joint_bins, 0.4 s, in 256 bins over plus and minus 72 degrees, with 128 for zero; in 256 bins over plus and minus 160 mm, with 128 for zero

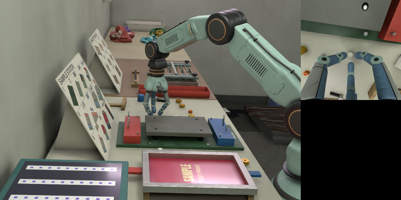R joints 50 42 70 9 63 -31, 381 -465 41, -1 1 -100, 93 -38 -1, 24, tips 0 -20 147, 17 10 147, -17 10 147. Torso joints 208. Base. Camera 475 1034 561, -5 -95 -30, -100 3 5

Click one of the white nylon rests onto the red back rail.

128 130 129 128 124 128 24 128 133 128 124 125 128 131 125 128 128 128 128 128
